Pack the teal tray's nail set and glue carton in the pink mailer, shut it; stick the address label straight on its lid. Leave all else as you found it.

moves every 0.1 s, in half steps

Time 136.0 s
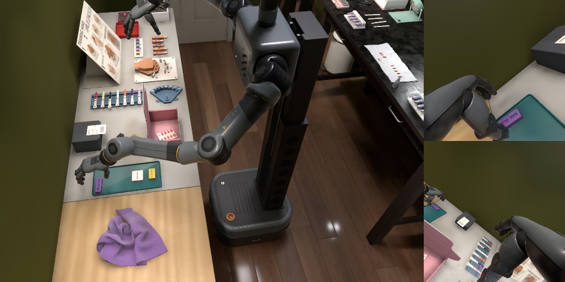C549 R436696565499600500401499483096t517487622i529606623m506607625r482607621e490686645 L390785451485599498598515512071t517497624i528410625m506410624r484410621e506721435

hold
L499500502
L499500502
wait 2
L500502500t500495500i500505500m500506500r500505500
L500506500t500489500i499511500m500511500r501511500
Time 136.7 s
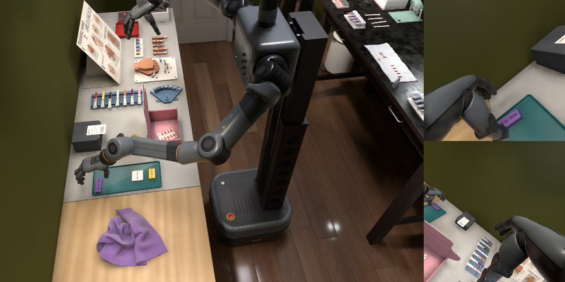C549 R436696565499600500401499483096t517487622i529606623m506607625r482607621e490686645 L390785452485599498598515512069t517496624i527411625m506411624r484410621e506721436

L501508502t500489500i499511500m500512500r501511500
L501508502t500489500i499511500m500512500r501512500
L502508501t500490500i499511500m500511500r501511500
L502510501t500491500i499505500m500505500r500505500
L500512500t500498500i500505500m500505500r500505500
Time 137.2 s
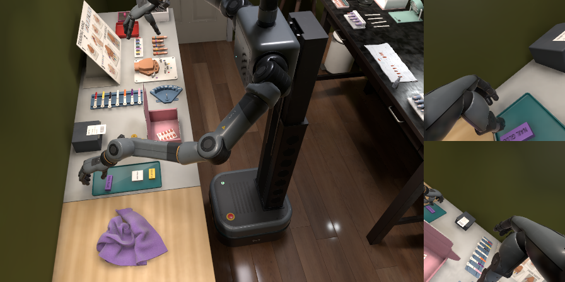C549 R436696565499600500401499483096t517487622i529606623m506607625r482607621e490686645 L390788452485599498598515512035t517480624i526428625m506428624r485428621e506722437

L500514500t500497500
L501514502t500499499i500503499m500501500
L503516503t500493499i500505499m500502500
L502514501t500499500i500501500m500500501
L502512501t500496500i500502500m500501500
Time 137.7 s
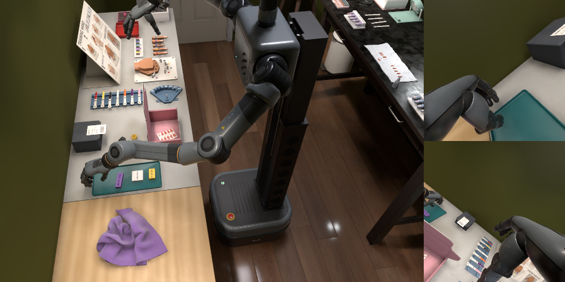C549 R436696565499600500401499483096t517487622i529606623m506607625r482607621e490686645 L390792452485599498598515512027t517475623i525433624m506431625r485430621e506724438

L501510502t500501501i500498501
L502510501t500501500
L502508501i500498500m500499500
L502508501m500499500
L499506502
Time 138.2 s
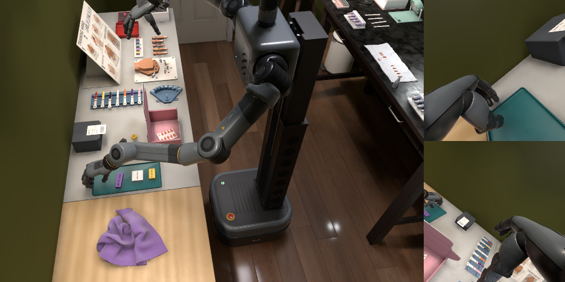C549 R436696565499600500401499483096t517487622i529606623m506607625r482607621e490686645 L391794453485599498598515512029t517476623i526431625m506430625r485430621e506725439

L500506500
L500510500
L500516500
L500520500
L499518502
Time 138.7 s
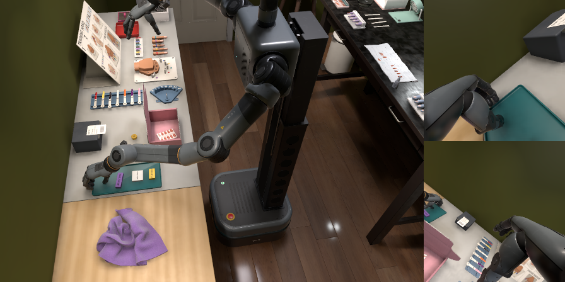C549 R436696565499600500401499483096t517487622i529606623m506607625r482607621e490686645 L391798453485599498598515512029t517476623i526430625m506430624r485430621e506727442

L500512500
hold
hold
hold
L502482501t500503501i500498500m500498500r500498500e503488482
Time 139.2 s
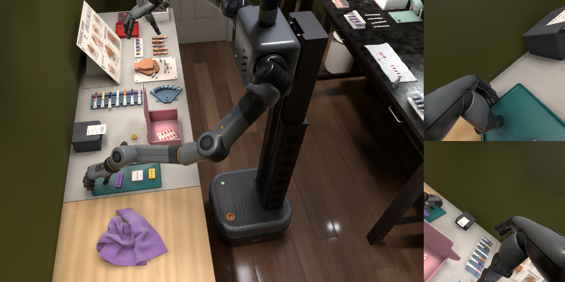C549 R436696565499600500401499483096t517487622i529606623m506607625r482607621e490686645 L391799453485599498598515512029t517476623i526430625m506430624r485430621e506727442

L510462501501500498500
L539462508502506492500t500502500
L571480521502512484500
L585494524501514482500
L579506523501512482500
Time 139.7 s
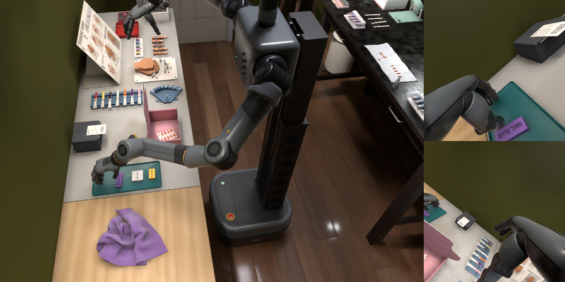C549 R436696565499600500401499483096t517487622i529606623m506607625r482607621e490686645 L403792456494600499600506506034t517478624i526428625m506428625r485428621e513722430

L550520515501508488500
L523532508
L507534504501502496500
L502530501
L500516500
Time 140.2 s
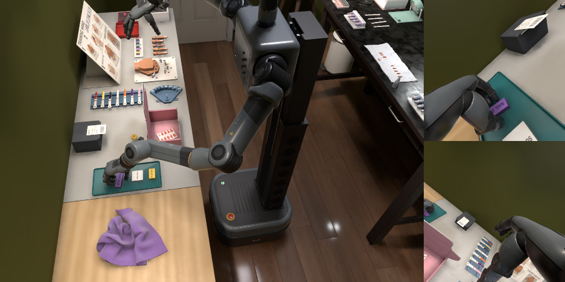C549 R436696565499600500401499483096t517487622i529606623m506607625r482607621e490686645 L410799459500600500600500502034t517478623i526428625m506428625r485428621e515724429

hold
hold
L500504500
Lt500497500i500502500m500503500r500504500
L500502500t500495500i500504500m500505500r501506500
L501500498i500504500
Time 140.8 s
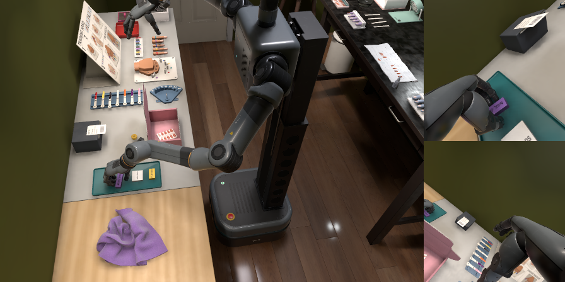C549 R436696565499600500401499483096t517487622i529606623m506607625r482607621e490686645 L410800459500600500600500502030t516477623i526430625m506431625r485431621e515724430

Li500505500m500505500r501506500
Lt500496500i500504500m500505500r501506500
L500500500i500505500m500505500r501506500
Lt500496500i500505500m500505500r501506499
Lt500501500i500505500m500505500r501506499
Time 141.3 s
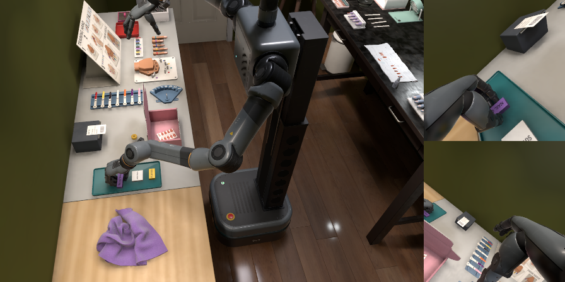C549 R436696565499600500401499483096t517487622i529606623m506607625r482607621e490686645 L410800458500600500600500502020t517473624i525436625m506438625r486440621e515724429

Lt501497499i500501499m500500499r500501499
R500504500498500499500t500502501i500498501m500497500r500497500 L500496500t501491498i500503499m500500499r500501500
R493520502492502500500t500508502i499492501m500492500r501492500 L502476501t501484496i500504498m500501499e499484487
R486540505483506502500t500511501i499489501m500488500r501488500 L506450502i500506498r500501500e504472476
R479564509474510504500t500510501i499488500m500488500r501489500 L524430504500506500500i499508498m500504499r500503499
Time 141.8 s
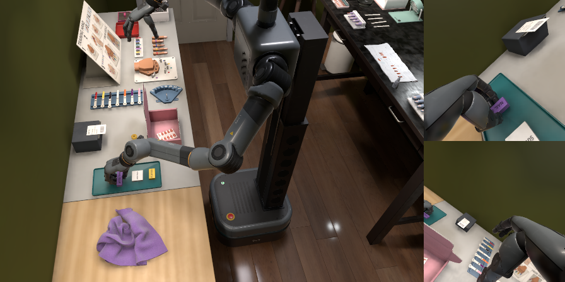C549 R435699565499600496401499484092t517492623i528600625m506602625r483601621e494688647 L411796458500600500600500502018t517471623i525436625m506438625r486440622e516721427

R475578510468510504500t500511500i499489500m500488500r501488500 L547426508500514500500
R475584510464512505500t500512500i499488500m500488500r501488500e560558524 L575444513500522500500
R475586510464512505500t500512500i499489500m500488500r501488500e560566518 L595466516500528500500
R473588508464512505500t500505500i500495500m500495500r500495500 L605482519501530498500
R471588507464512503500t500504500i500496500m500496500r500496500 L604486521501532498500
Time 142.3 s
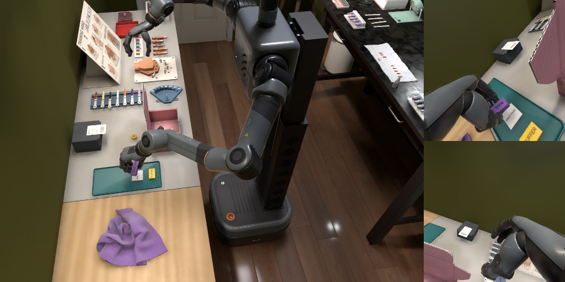C549 R428720566494594466400492496056t517510624i527582625m506583625r484583621e509704653 L428782462499600500599501484017t517471623i525437625m506438625r486441621e530711414

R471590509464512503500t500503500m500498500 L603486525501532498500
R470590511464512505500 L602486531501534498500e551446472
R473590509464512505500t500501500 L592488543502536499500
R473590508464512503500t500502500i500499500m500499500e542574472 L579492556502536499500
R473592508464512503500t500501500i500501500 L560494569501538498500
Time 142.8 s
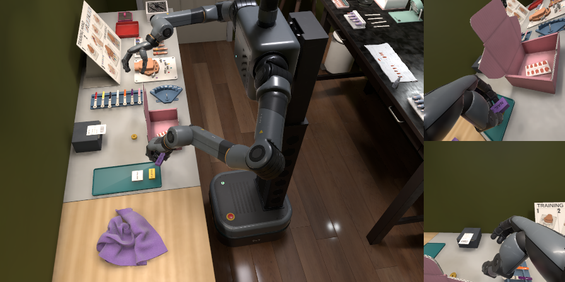C549 R419745567486575435401490511051t517513624i527580625m506580625r484580621e521722649 L456778473499600500588501452017t517471623i525437625m506438625r486441621e543700407

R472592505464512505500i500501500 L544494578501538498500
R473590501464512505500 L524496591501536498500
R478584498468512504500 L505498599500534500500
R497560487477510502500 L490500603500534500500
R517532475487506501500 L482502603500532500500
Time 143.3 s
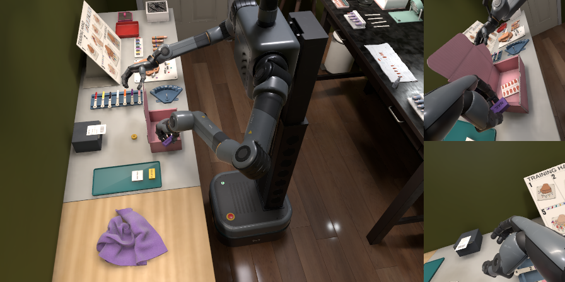C549 R413765567477553418403492522050t517514624i527580625m506580625r484580621e528738637 L461778494500600500569500428017t517471623i525437625m506438625r486441621e531706412

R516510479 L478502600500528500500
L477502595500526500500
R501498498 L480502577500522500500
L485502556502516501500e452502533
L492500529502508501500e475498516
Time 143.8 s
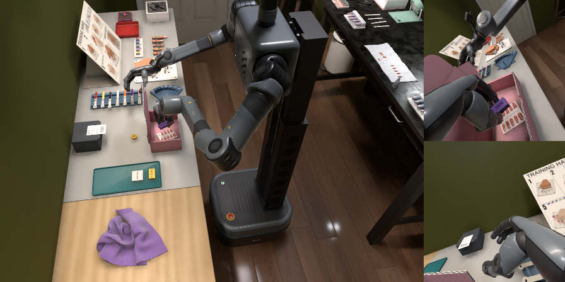C549 R415768564476550417403493524050t517514624i527580625m506580625r484580621e530739637 L455779520500600500549500413017t517471623i525437625m506438625r486441621e512712424

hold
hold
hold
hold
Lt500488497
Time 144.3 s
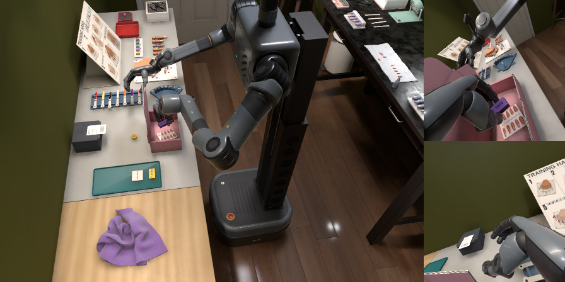C549 R415767564476550417403493524050t517514624i527580625m506580625r484580621e529739637 L455778521500600500548500412017t517471623i525437625m506438625r486441621e511712425

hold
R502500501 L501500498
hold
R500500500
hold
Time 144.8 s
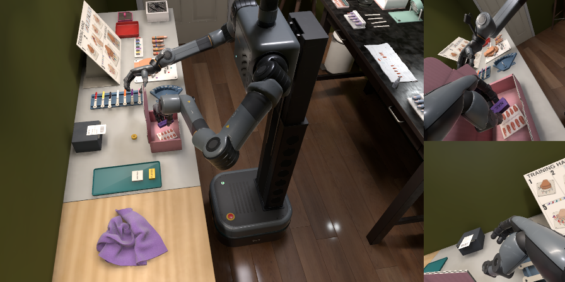C549 R415767564476550417403493524050t517514624i527580625m506580625r484580621e530739637 L455778521500600500548500412017t517472623i525437625m506438625r486441621e511712425

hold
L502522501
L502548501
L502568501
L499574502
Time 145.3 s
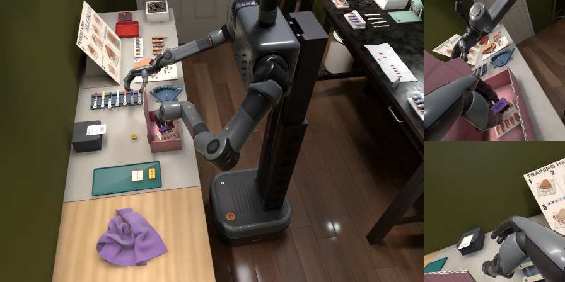C549 R415767564476550417403493524050t517514624i527580625m506580625r484580621e530739637 L455789521500600500548500412017t517472623i525437625m506438625r486441621e512717427

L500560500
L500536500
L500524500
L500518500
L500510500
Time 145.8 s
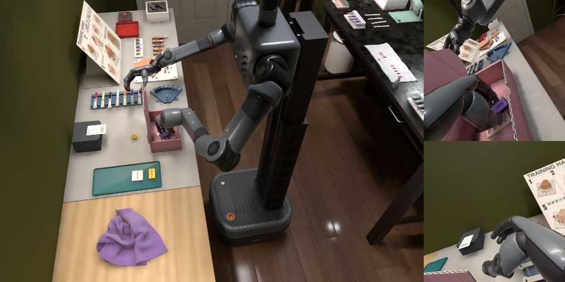C549 R415767564476550417403492524050t517514624i527580625m506580625r484580621e530739637 L455797521500600500548500412017t517472623i525437625m506439625r486441621e513722429

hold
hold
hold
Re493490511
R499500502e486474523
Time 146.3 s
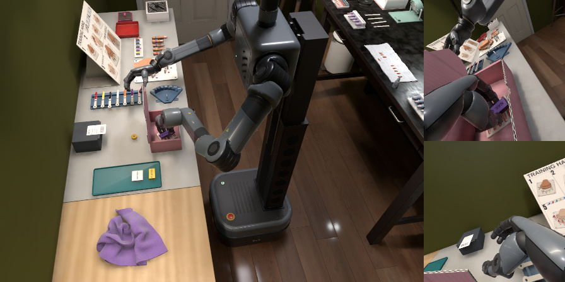C549 R415768564476550417403493524050t517514624i527580625m506580625r484580621e529739637 L455797521500600500548500412017t516472623i525437625m506439625r486441621e513722430

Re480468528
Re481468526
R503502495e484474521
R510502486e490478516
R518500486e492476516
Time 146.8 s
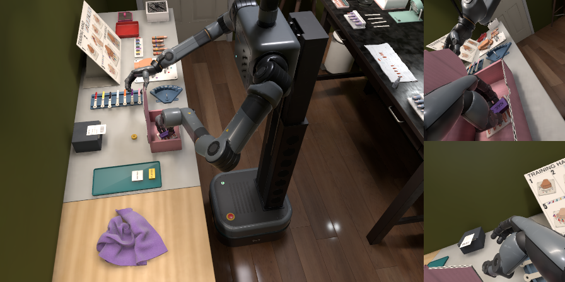C549 R417768562476550417403493524050t517514624i527580625m506580625r484580621e525731644 L455797521500600500548500412017t516472623i525437625m506439625r486441621e513722430

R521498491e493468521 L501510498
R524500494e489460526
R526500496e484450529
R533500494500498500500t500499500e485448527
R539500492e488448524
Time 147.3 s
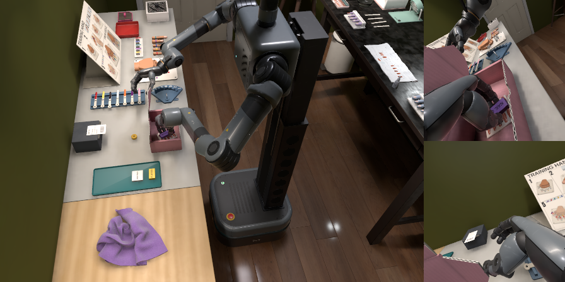C549 R425768561476550417403492523048t516515624i527580625m506580625r484580621e522720650 L455797521500600500548500412017t516472623i525438625m506439625r486441621e513722430

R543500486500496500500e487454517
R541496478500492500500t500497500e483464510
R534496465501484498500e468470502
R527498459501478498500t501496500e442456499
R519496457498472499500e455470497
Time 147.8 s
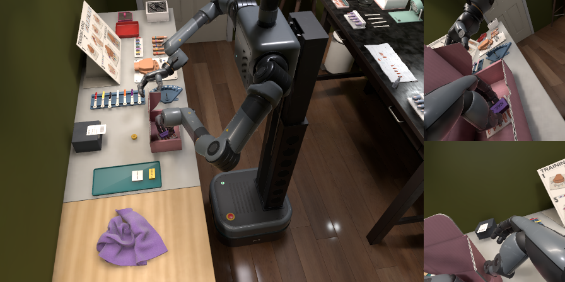C549 R435767553489550414401493509048t516515623i527580625m506580625r484580621e517711653 L455797521500600500548500412017t516472623i525438625m506439625r486441621e513722430

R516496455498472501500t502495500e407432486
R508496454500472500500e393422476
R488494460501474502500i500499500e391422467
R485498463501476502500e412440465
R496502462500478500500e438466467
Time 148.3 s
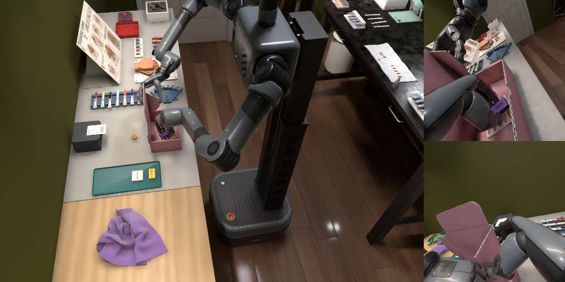C549 R437767541509550414402492485053t517511623i527580625m506580625r484580621e496697647 L455797521500600500548500412017t516472623i525438625m506439625r486441621e513722430

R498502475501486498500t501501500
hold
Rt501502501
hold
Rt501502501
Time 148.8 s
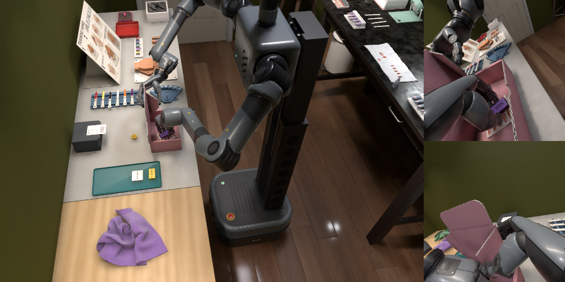C549 R437767539513550414402493480051t517512624i527580625m506580625r484580621e491694644 L455797521500600500548500412017t516472623i525438625m506439625r486441621e513722430

Rt501502500
hold
hold
Rt500501500
R499500498i500497500m500496500r500497500
R497500495t499500500i500495500m500495500r500495500
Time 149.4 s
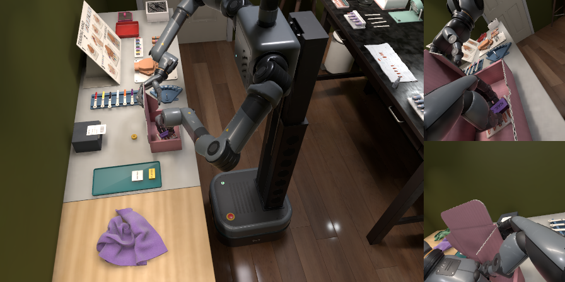C549 R437766539513550414402493480048t517513624i526578625m506578625r485579621e491694644 L455797521500600500548500412017t516472623i525438625m506439625r486441621e513722430

Rm500495500r500495500
R495500495i500495500m500495500r500495500
R496500493i500495500m500495500r500495500
R496500491i500495500m500495500r500495500
R496502491i500495500m500495500r500495500
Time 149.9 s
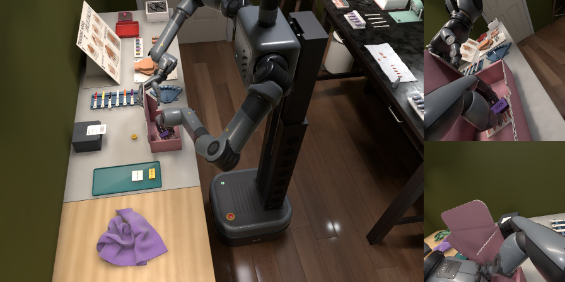C549 R437766537513550414402492480041t516513624i526571625m506570625r485571621e490695644 L455797521500600500548500412017t516472623i525438625m506439625r486441621e513722430

R496502491i499495500m500495500r500495500
R497500489i499495500m500495500r500495500
R495500488i500499500m500495500r500495500
R495500488m500495500r500495500
R495498486m500495500r500494500
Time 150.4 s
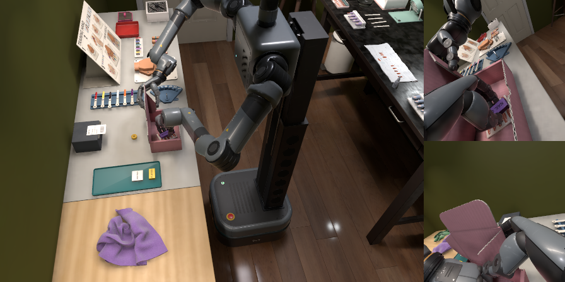C549 R436766535513550414402493480036t516513624i525567625m506563625r486563621e489696642 L455797521500600500548500412017t516472623i525438625m506439625r486441621e513722430

R495498486t501504500i500498500m500499500
R497500489t502515498i499493498m500498498r500497500
R496500491t502524496i499488497m500497498
R496500493t502527494i499487496m500494497r500499500
R496500493t501519495i499489496m500493497r500496498
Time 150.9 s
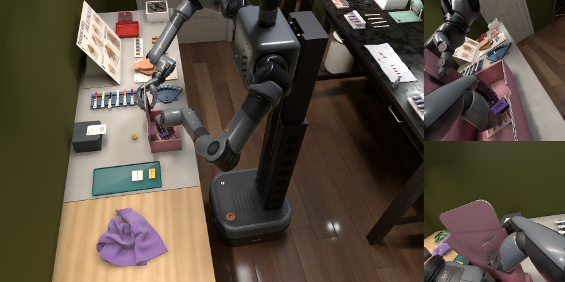C549 R435766532513550414402493480007t517534621i524557622m506558622r486559621e488698641 L455797521500600500548500412017t516472623i525437625m506439625r486441621e513722430

R498500493t501514496i499486495m500492498
R497500495t500504500i499490498m500494500r500498499
R497500495t501507499i499489497
R500500494t501511496i499489496m500495498
Rt502516495r500499500
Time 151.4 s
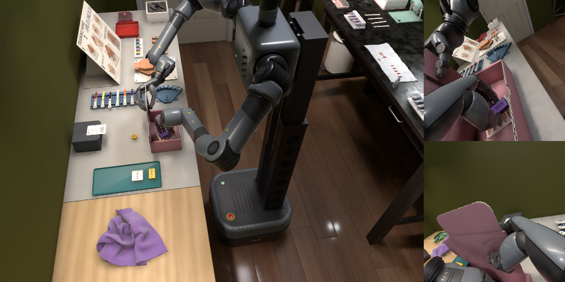C549 R434766532513550414402493481005t516533622i524554623m506554623r487557620e488698641 L455797521500600500548500412017t516472623i525438625m506439625r486441621e513722430

hold
Rt502518494i499486495m500491498
Rt502518494m500491497r500499500
Rt501513496i499490496m500493498
R502502499t501504499i500498499m500499499
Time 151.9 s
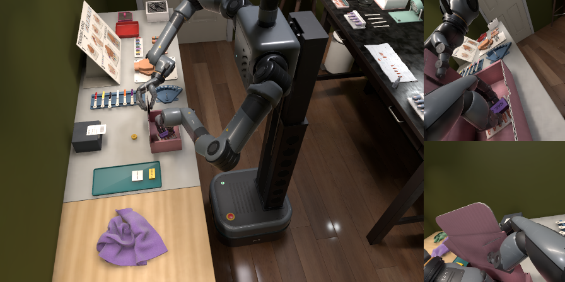C549 R434766532513550414402493481004t516532622i524553623m506553624r487555620e488698641 L455797521500600500548500412017t516472623i525438625m506439625r486441621e513722430

R504502501t500500499i500502500m500502499r500501500
R505500505t500499500i500502500m500502499r500502500
R505500512t500499500i500502499m500502499r500503500
R505500520t500498500i500502499m500502499r500504500
R503500528t500494500i501508500m500507500r499509500
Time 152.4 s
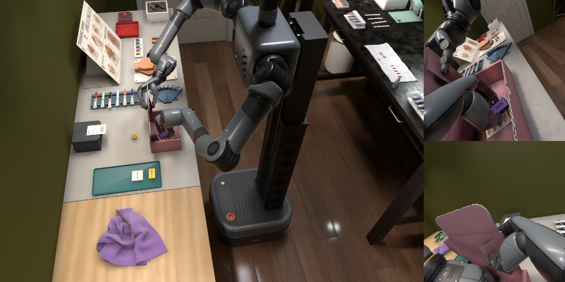C549 R436765535513550414402493480014t516529622i525559623m506559624r486559620e489697642 L455797521500600500548500412017t516472623i525438625m506439625r486441621e513722430

R502500533t501486501i501515501m500515500r499515501 Lt502487497r500502499
R499500537t501479501i502523501m500522500r498519501
R496500540t501480500i502521499m500520499
R493500542t500491500i501509500m500510500
R492502547t500501500i500500501m500501501
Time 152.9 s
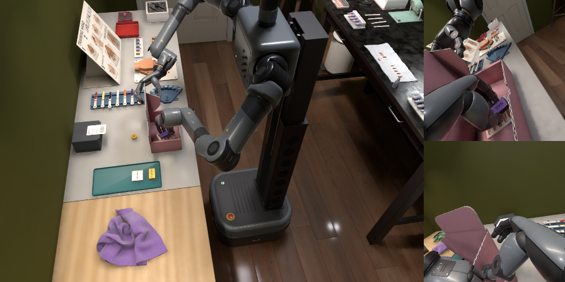C549 R436765544513550414402492481060t517507623i527583624m506583623r485579621e491691645 L455797521500600500548500412017t516472623i525438625m506439625r486441621e513722430

R490504553501498502500t500506500
R492506547501492513500t500506501m500498501
R499510537500484523500
R504512526501478529500t500502500
R504514517501476529500
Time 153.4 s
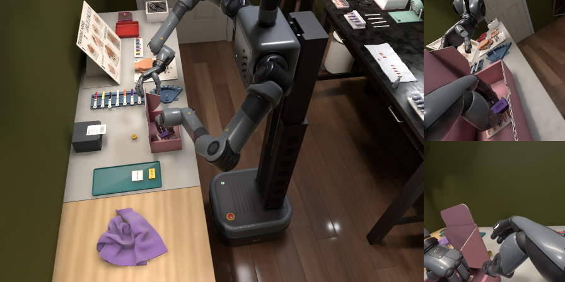C549 R435768556515553416408476468050t517514624i527580625m506580625r484580621e493689647 L455797521500600500548500412017t516472623i525438625m506439625r486441621e513722430

R505514514501476529500
R505514514500478531500
R506514516500478531500
R506512516500476531500e490512491
R507514514501476529500e485506488
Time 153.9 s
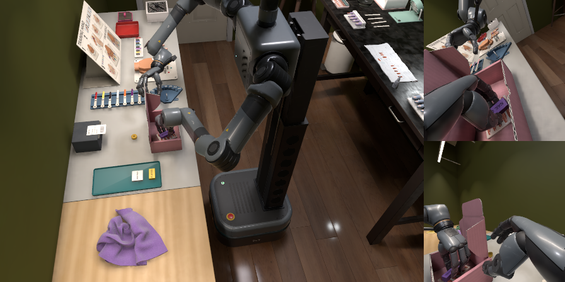C549 R437771560516558420428452450050t517514623i527580625m506580625r484580621e491693645 L455797521500600500548500412017t516472623i525438625m506439625r486441621e513722430

R508514510501476529500e478506482
R511516507500478531500e474504479
R514516504500478531500e474502479
R516516502501476529500e473500476
R519518499501476529500e474500475
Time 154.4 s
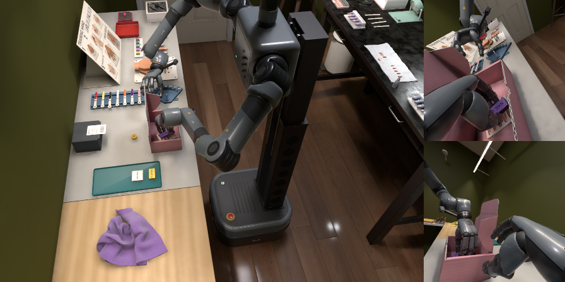C549 R440775562516562423453436439050t517514623i527580625m506580625r484580621e485694640 L455797521500600500548500412017t516472623i525438625m506439625r486441621e513722430

R522520495500476531500e475500475
R524520494500478531500e472502472
R525520490501478529500e474496473
R528522487501476529500e479502476
R533524484501476529500e481504477
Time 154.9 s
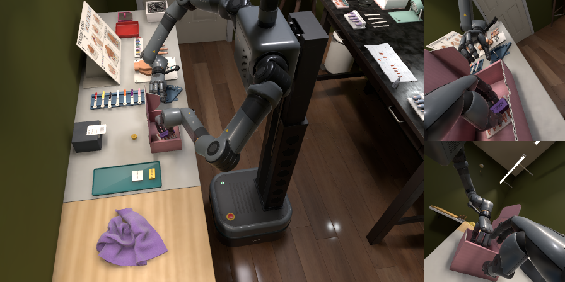C549 R448781559513567427491427432050t517514623i527580625m506580625r484580621e479694633 L455797521500600500548500412017t516472623i525438625m506439625r486441621e513722430

R534524482501478529500e485498479
R527518482502482523500e488500484
R520512489502488515500e494500492
R510508494500494506500e497502495 Lt503487497r500501500
R501502498499498502500
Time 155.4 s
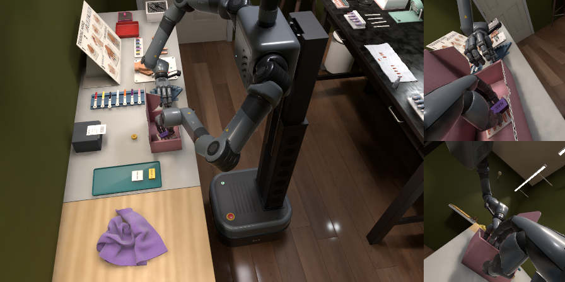C549 R453785556511569429510428431050t517514623i527580625m506580625r484580621e476695629 L455797521500600500548500412017t516472623i525438625m506439625r486440621e513722430

hold
hold
L503506497t502491498i500505498m500502499
L503496497t500497500i500501500m500501500r500501500
R500500500 L502474499t500501500i500499500m500499500r500499500
L501446498500498500500t500501500i500499500r500498500
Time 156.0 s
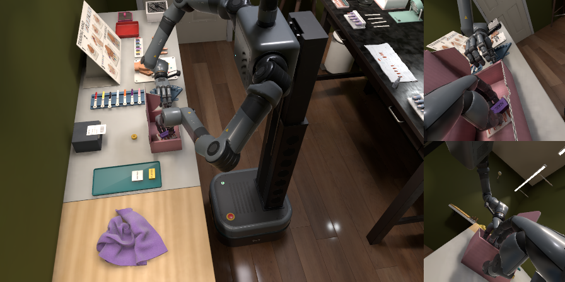C549 R453785556511569429510428431050t517514623i527580625m506580625r484580621e476695629 L455796521500600500548500412019t517473624i525437625m506438625r486440622e513721429

L503420490504494499500t500502500i500498500m500498500r500497500
L505410481509490498500t500502500i500498500m500497500r500497500
L514438460513482497500t500506500i501493500m500492500r499492500
L523474444520474495500t500511500i501489500m500487500r499486499
L527494435524470494500t500512500i501487500m500487500
